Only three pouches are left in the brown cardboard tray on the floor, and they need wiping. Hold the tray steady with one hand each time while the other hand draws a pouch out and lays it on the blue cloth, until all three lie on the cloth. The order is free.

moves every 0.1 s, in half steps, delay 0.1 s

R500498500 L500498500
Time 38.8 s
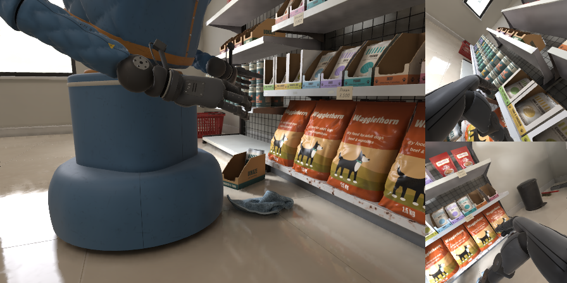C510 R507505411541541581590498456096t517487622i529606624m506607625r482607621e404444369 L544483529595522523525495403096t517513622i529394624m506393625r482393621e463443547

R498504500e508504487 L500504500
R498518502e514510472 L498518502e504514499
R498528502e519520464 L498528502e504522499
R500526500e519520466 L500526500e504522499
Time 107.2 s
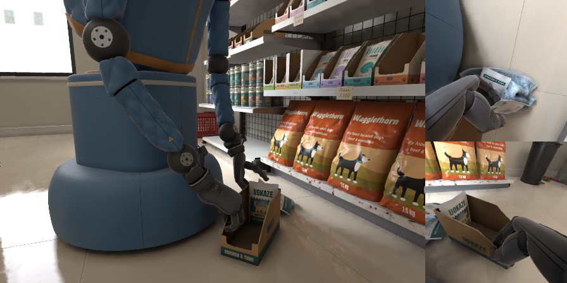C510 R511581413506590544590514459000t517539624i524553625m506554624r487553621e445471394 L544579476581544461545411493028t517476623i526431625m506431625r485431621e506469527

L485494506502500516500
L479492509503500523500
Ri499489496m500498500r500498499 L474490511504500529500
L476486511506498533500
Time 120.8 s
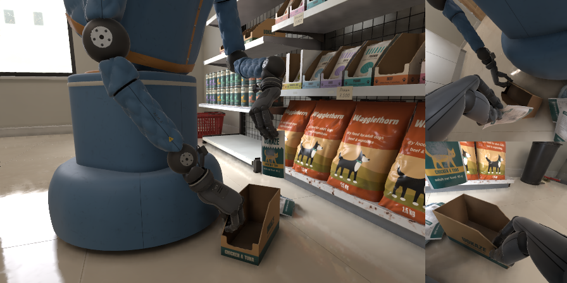C510 R511581413506590544590514459000t517539624i524553626m506554624r487553621e445471394 L542529445528595487573488567000t513464624i524451624m506448627r487452621e528464536

L535512551503536496500
L533518553503536496500
L533522553503538496500
L533524551503538496500
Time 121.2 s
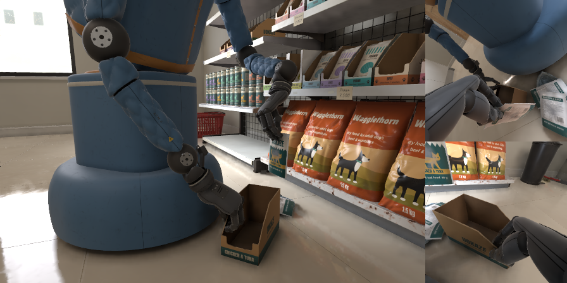C510 R511581413506590544590514459000t517539624i524553626m506554624r487553621e445471394 L551533458526595481590484540000t514464624i524451625m506449627r487452621e539458541

L533524551503538496500
L535524551503538496500
L535524551503538496500
L533524551503538494500
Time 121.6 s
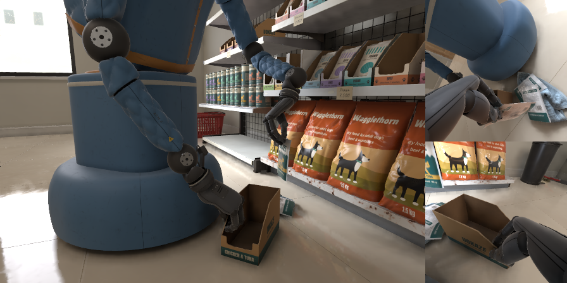C510 R511581413506590544590514459000t517539624i524553626m506554624r487553621e445471394 L558538467522594476597481516000t514464624i524451624m506449626r487452621e544455541

L532528551501536494500
L528534548501534492500
L512548534502524486500
L489562519499512480500
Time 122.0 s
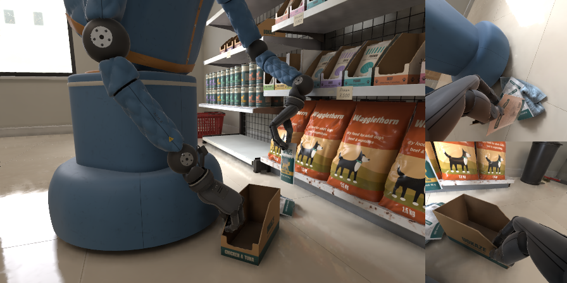C510 R511581413506590544590514459000t517539624i524553626m506554624r487553621e445471394 L565546478519594471597477489000t521460624i524446626m506453625r487452621e548453541

L474564511498504473500
L467556508496500469500
L463540507495500465500
L461524507493500463500
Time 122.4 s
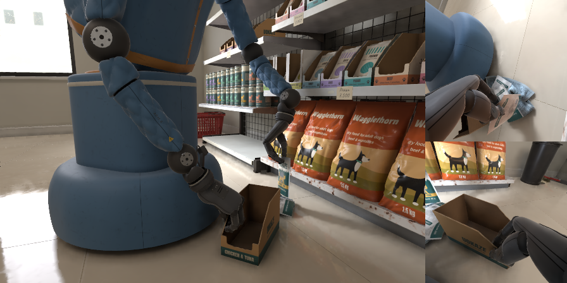C510 R511581413506590544590514459000t517539624i524553626m506554624r487553621e445471394 L561561482537587468589457485000t522461624i524445626m506454624r487452621e538458542

L461518507493500463500e437514522
L463518505493500461500
L463520505493500461500
L465522505493500461500
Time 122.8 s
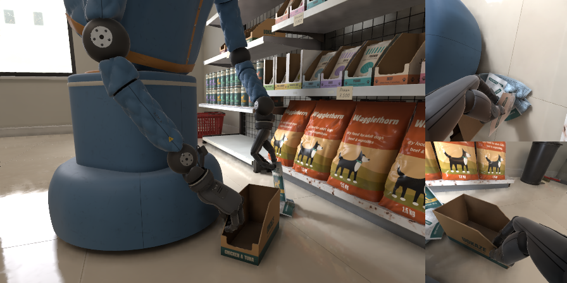C510 R511581413506590544590514459000t517539624i524553626m506554624r487553621e445471394 L553565482560571463573433487000t523458623i524444627m506456622r487452621e523461546

L467526506495500461500
L471530506495498463500e388524463
L477530507496498469500e396520452
L481528508497498475500e415514442
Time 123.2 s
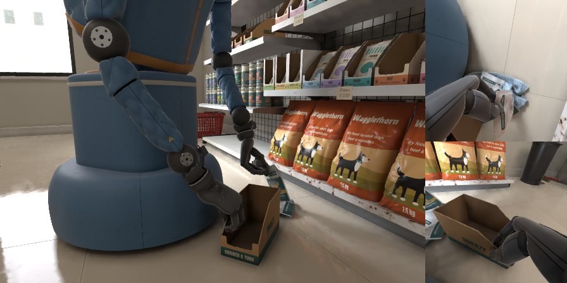C510 R511581413506590544590514459000t517539624i524553626m506554624r487553621e445471394 L548570483575553460554416491000t522457623i524443627m506456623r487452621e507465542

L483526506497500477500e423512429
L477526507e439508429
L475526507e467506445
L486518502502500500500e490506466
